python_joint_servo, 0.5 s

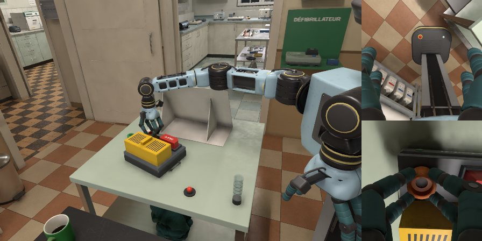R joints 89 70 -97 51 94 -83 -143, 465 -617 85, 0 0 -100, -55 84 0, 14, tips 19 -15 130, 19 16 131, -19 18 131, -19 -18 131. L joints 113 44 -87 126 -66 95 -6, 331 107 248, 0 0 -100, 0 -100 0, 112, tips 19 66 131, 19 -66 131, -19 -66 131, -19 66 131. Torso joints 708. Base. Camera 680 292 632, -32 -82 -47, -92 39 -5
right.servo_j([1.545, 1.228, -1.684, 0.883, 1.648, -1.455, -2.496])
right.gripper.move(0.014)
right.move_thumb(0.019, -0.015, 0.130)
right.move_index(0.019, 0.016, 0.131)
right.move_middle(-0.019, 0.018, 0.131)
right.move_ring(-0.019, -0.018, 0.131)
left.servo_j([1.968, 0.766, -1.525, 2.202, -1.149, 1.657, -0.109])
left.gripper.move(0.112)
left.move_thumb(0.019, 0.066, 0.131)
left.move_index(0.019, -0.066, 0.131)
left.move_middle(-0.019, -0.066, 0.131)
left.move_ring(-0.019, 0.066, 0.131)
torso.move(0.708)
base.move(0.000, 0.000, 0.000)

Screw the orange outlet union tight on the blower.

right.servo_j([1.560, 1.218, -1.708, 0.869, 1.658, -1.456, -1.321])
right.gripper.move(0.000)
right.move_thumb(0.019, -0.004, 0.126)
right.move_index(0.019, -0.003, 0.123)
right.move_middle(-0.019, -0.001, 0.123)
right.move_ring(-0.019, 0.002, 0.123)
left.servo_j([1.968, 0.765, -1.525, 2.201, -1.149, 1.657, -0.110])
